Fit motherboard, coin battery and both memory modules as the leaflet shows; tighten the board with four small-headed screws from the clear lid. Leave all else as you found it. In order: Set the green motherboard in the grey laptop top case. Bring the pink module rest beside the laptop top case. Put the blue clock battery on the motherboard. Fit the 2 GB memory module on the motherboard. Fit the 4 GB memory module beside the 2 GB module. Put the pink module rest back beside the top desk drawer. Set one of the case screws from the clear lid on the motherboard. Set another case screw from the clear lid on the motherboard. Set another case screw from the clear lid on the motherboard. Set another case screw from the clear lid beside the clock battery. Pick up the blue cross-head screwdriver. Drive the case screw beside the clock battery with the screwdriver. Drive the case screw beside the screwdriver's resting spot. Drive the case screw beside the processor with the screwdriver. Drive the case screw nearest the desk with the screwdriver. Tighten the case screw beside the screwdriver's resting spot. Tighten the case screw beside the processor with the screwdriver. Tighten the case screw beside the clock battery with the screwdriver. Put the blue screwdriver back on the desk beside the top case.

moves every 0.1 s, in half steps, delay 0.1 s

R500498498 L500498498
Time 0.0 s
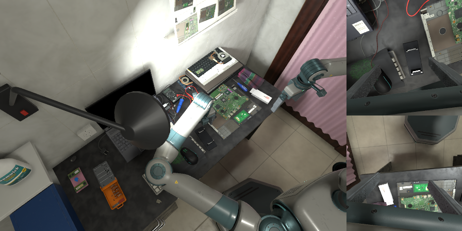C562 R633730380500600500410500457128e717676388 L525753361500600500590500543128e479697291

R502494498 L500494498
R502482498e498486502 L502480498e501484504
R502464498e498466502 L502464498e501466504
R500446498e496448503 L502446498e501450504
R500436498e496442501 L502436498e503444504
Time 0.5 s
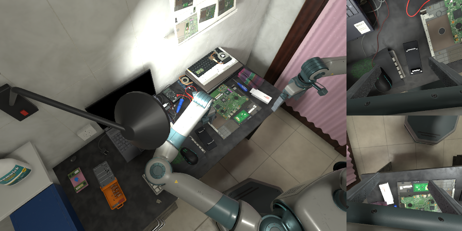C562 R634727380500600500410500457128e717673388 L525750361500600500590500543128e479694291

R500432498e496444501 L500432498e503442504
R500438498e496448501 L500438498e503446504
R500446498e496452501 L500448498e503452504
R502454498e498456500 L502454498e503456504
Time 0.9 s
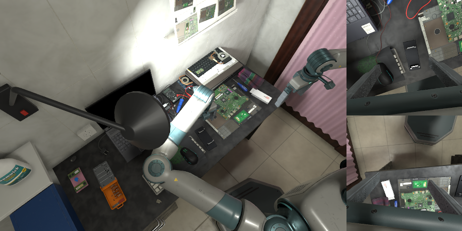C562 R633716380500600500410500457128e717663388 L525738361500600500590500543128e479684291

R502456498e498458502 L502456498e501458504
R502466498e499462504 L502464498e500462502
hold
hold
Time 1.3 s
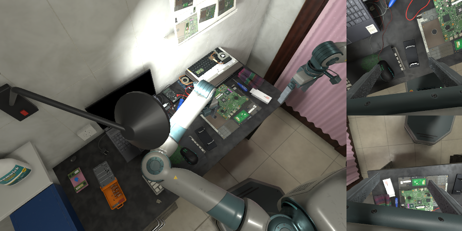C562 R634708380500600500410500457128e717655388 L525731361500600500590500543128e479676291

hold
R500496498
hold
hold
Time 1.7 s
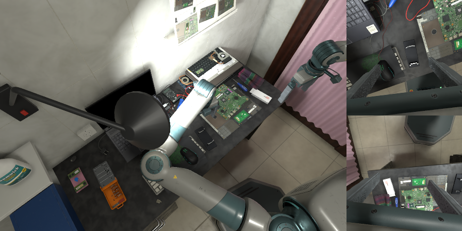C562 R633708381500600500410500457128e717653388 L525730361500600500590500543128e479675291

B501499501
B505493506
L500498500 B513482515
B521470525
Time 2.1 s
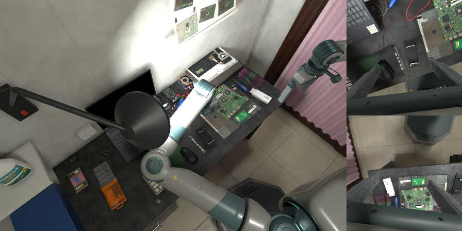C562 R633707381500600500410500456128e717653390 L525730361500600500590500544128e479675291

B528461533
B533455538
B536453541
B536453541
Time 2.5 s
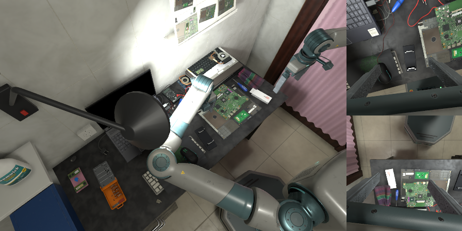C562 R630708398500600500415500448128e712654414 L524730368500600500585500552128e485675294

B533456538
B527463533
B520472525
B513483515
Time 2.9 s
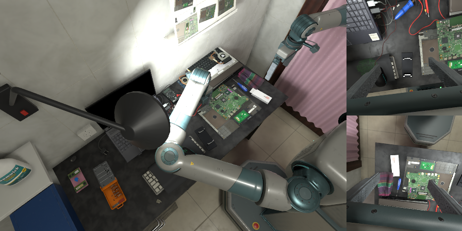C562 R623708419500600500421500438128e703653443 L522730377500600500579500562128e491675297

hold
hold
hold
hold
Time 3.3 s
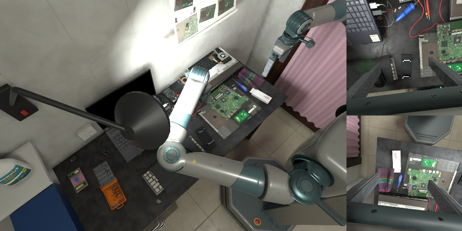C562 R621708422500600500423500436128e700653450 L520730378500600500577500564128e492675298

hold
hold
hold
hold
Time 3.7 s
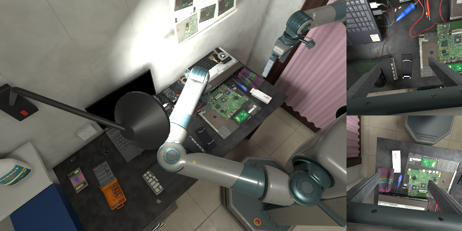C562 R621708422500600500423500436128e701653450 L521730378500600500577500564128e492675298

hold
hold
R499502494498502500500
R498504488494504501500
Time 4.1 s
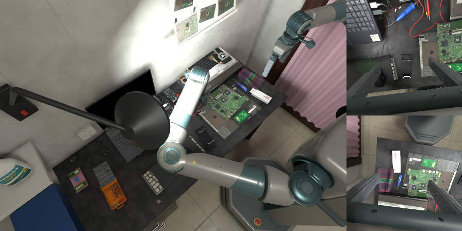C562 R621708422500600500423500436128e701653450 L521730378500600500577500564128e492675298

R496506478488506502500
R495508468484510503500
R493510459480514503500
R492510451476518504500
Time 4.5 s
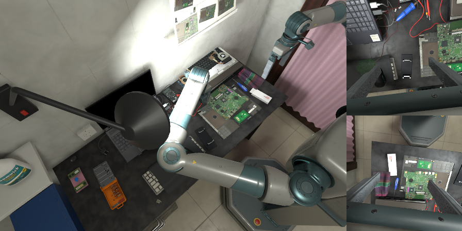C562 R620709418499600493420495440128e701655450 L521730378500600500577500564128e492675298

R488508443470520503500e502536510
R487506435464524502500e502542510
R486502429460528501500e502546510
R485498423455532500500e503546508
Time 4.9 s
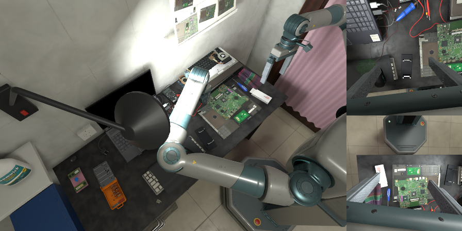C562 R618711408495597474413483454128e701660451 L521730378500600500577500564128e492675298

R484492420451534496500e508552509
R482482416446538495500e507554507
R480472416439542490500e511558506
R476462419435544487500e511560504
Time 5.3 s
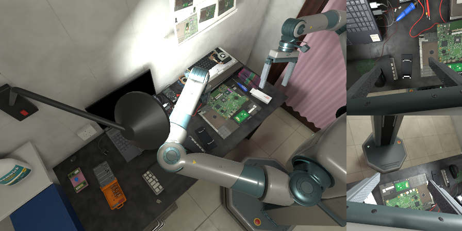C562 R615709394488585448405475481128e702668452 L521730378500600500577500564128e492675298

R475450423432546481500e515564504
R472440432427548476500e516566501
R470430442422548471500e520564499
R466420457417548466500e522568496
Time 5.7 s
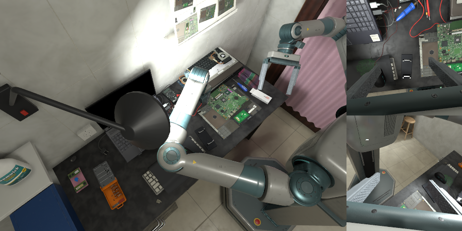C562 R610700381478559422402488518128e705678453 L521730378500600500577500564128e492675298

R463412476414548458500e528572495
R461410495409548453500e529574491
R458408517404546448500e528572487
R456412540399542444500e532570484
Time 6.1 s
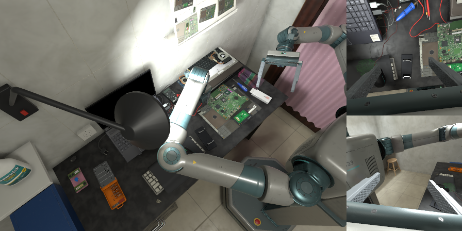C562 R603685377462520410415530542128e709690452 L521730378500600500577500564128e492675298

R454420563396538441500e533572482
R453434583392534439500e537568479
R453448605388532436500e543564476
R453468626379530434500e542562473
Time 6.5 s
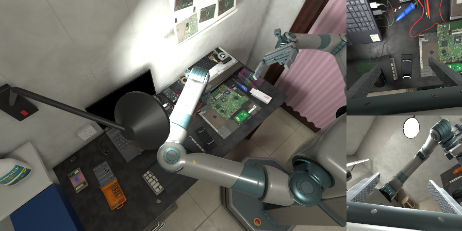C562 R595672389442482421445581522128e716701449 L521730378500600500577500564128e492675298

R450490647372526431500e540560473
R446518657364524430500e534554474
R442544656362520430500e521548478
R437564641369518433500
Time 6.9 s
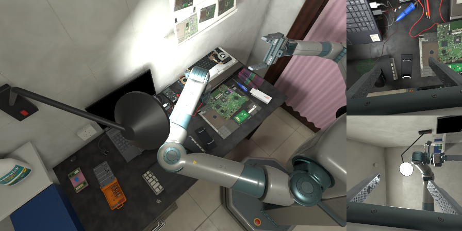C562 R585671415419463456484588456128e723711445 L521730378500600500577500564128e492675298

R432578615380516437500
R429586583392514439500
R426592553403512442500
R429592526413510442500
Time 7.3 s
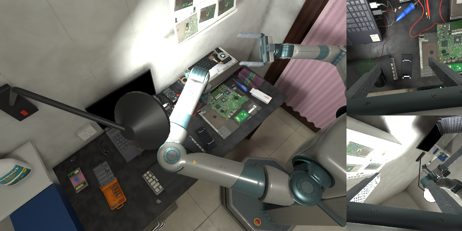C562 R573685435403477487504537407128e723715443 L521730378500600500577500564128e492675298

R436596503423510442500
R445596485431508441500e435474525
R456596471437508440500e433464526
R471592462443508439500e433454526
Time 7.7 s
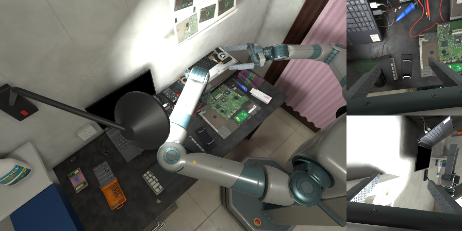C562 R562702436401509496503487401128e713714447 L521730378500600500577500564128e492675298

R486592454450510435500e433456524
R501590447457510436500e435454521
R517586446463512435500e436450519
R530580448467512437500e438454515
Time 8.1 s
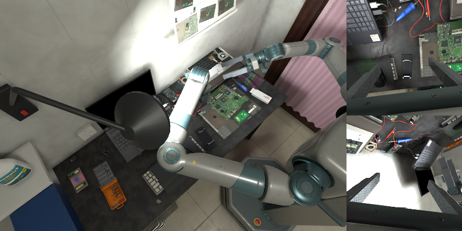C562 R559719428411545494486459410128e702707451 L521730378500600500577500564128e492675298

R542570450471514438500e441454512
R553562454477514439500e443452510
R560554457482514442500e446454507
R567546464488514443500e450452506
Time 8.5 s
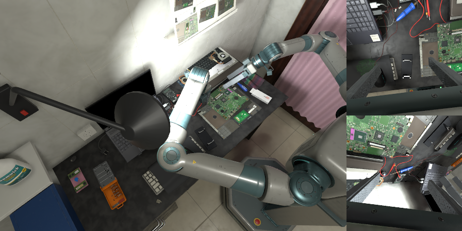C562 R567732420433573491461454420128e692699453 L520730378500600500577500564128e492674298

R570536470491514447500
R573526475495514448500
R572518480498514452500
R571512486500512455500
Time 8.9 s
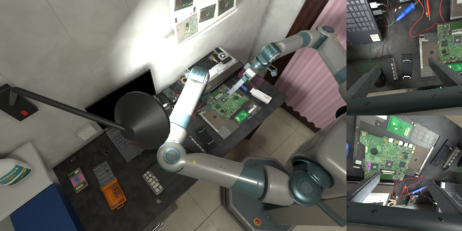C562 R579739415459591491440466428128e685691454 L520730378500600500577500564128e492675298

R565506489503512459500e465460500
R562500493504510463500
R556496494505510469500
R550494497505508473500
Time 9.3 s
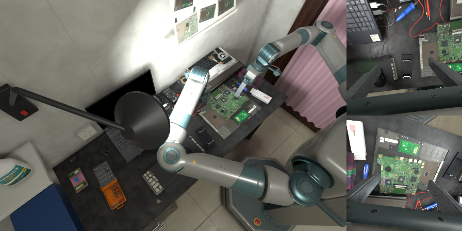C562 R591740413482598495428484432128e679684454 L520730378500600500577500564128e492675298

R544494498506508477500
R536494500505506479500
R528492499503504483500
R522494498502502489500
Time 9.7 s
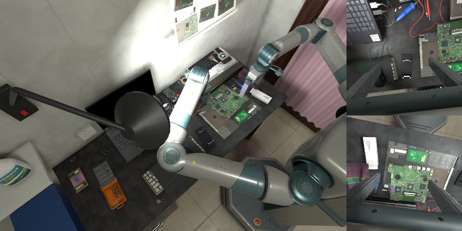C562 R598739413496600499424496435128e676680454 L520730378500600500577500564128e492675298

R514496500503502493500
hold
R504498499
hold
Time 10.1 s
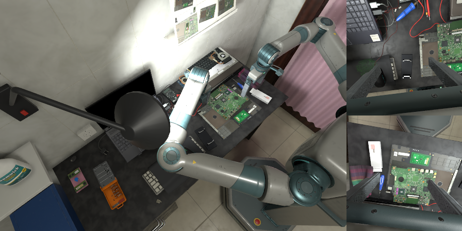C562 R600739413500600500423500436128e675678453 L520730378500600500577500564128e492675298

hold
hold
hold
R502496498
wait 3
R492508503500500500494 L508506497500500500492
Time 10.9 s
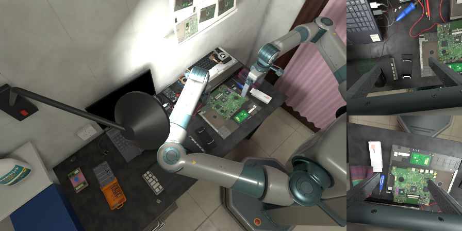C562 R601739413500600500423500436128e675678453 L520730378500600500577500564128e492675298

R477522508500500500470 L515516493500500500460
R452544518500498500500 L527534489500500500460
R431562526500498500476 L536548486500500500460
R416574533500496500500 L544560482500500500463
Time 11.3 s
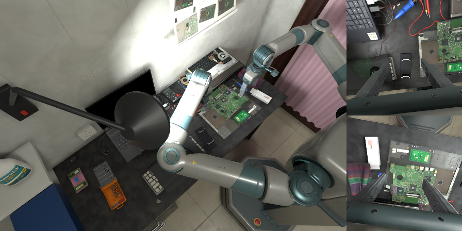C562 R595744415500600500424500436083e672680453 L523734377500600500577500564073e492676298

R411580536500496500476 L548562482500500500460
R411580538e432542481 L550562481500500500467
R417576535500498502494 L546558482500500500488
R434560528 L538546485
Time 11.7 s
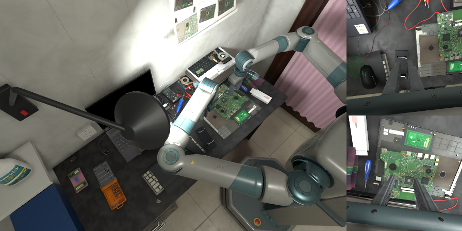C562 R579758422502600499425501434044e660688451 L532745374500600500577500564008e492682299

R453542520 L527532489
R475520510 L517516493
R490508504
hold
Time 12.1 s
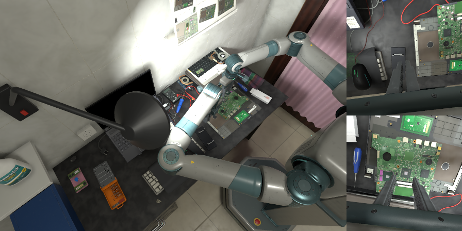C562 R571766425501600499425500434044e653693448 L536751372500600500577500564008e492686299

hold
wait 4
L502496498
hold
hold
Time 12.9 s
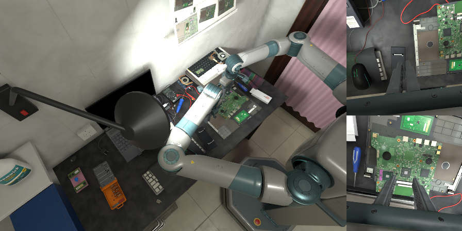C562 R571766425500600499425500434044e653693448 L536751372500600500577500564008e492686299

hold
R502514498
R503532493
R505558491
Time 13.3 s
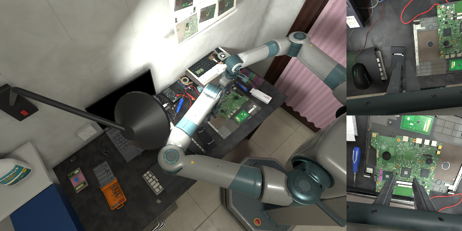C562 R571767425501600499425500434044e653693448 L536751372500600500577500564008e492686299

R504572489500500502500
R505568491
R503550493
R502528498
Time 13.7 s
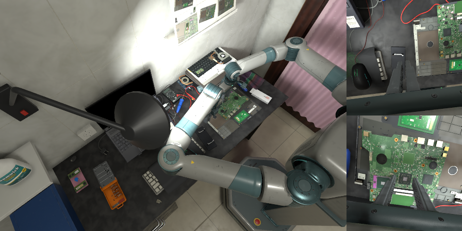C562 R571779424500600499425500434044e653701447 L536751372500600500577500564008e492686299

R502516498
hold
hold
hold
hold
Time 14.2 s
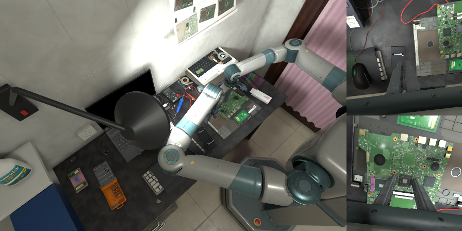C562 R571782424500600500425500434044e653703446 L536751372500600500577500564008e492686299

R502500500500500500460
R502500500500500500460
R502500498500500500461
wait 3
R504492499
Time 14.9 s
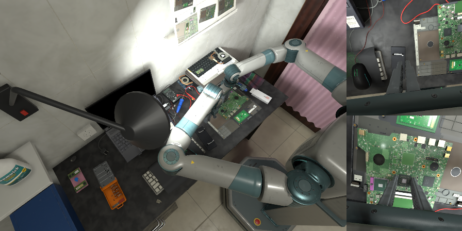C562 R571782424500600500425500434034e653703446 L536751372500600500577500564008e492686299

R504482497
R507466495e505480505
R516456487e510472509
R540458473
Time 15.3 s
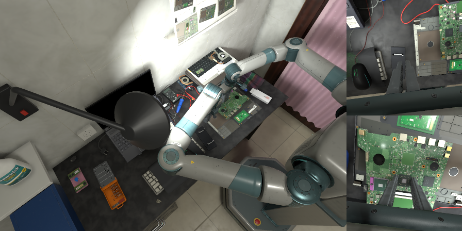C562 R572778423500600500425500434034e653702447 L536751372500600500577500564008e492686299

R562470459500496500500
R571482451500482500500
R568492456500464500500
R551496467498440498500
